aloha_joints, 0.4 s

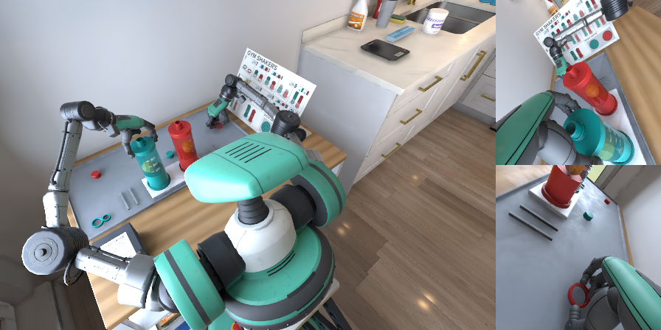R joints 109 31 -74 37 113 -89 -77, 701 -245 13, -1 0 -100, 12 99 0, 20, tips 16 23 107, 17 71 107, 7 45 65, -10 42 58, -22 41 52. L joints 125 43 -70 85 115 -86 -25, 569 115 213, 0 -1 -100, -27 96 -1, 75, tips 21 -1 124, 23 -91 125, 5 -90 125, -10 -42 56, -22 -41 51. Torso joints 85. Base. Camera -116 193 786, 53 -39 -75, -61 -79 -2
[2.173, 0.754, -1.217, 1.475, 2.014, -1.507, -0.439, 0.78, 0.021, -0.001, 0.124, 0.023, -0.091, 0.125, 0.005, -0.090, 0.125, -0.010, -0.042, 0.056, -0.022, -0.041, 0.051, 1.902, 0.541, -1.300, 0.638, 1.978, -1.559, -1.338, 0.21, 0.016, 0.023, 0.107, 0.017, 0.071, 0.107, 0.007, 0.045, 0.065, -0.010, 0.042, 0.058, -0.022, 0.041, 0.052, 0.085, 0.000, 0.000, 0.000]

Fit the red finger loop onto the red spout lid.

[2.172, 0.751, -1.217, 1.472, 2.014, -1.511, -0.442, 0.94, 0.017, 0.006, 0.124, 0.023, -0.099, 0.125, 0.005, -0.100, 0.125, -0.010, -0.042, 0.060, -0.022, -0.041, 0.053, 1.933, 0.526, -1.289, 0.611, 1.969, -1.592, -1.328, 0.17, 0.016, 0.025, 0.106, 0.017, 0.069, 0.107, 0.007, 0.044, 0.067, -0.010, 0.042, 0.059, -0.021, 0.040, 0.055, 0.086, 0.000, 0.000, 0.001]
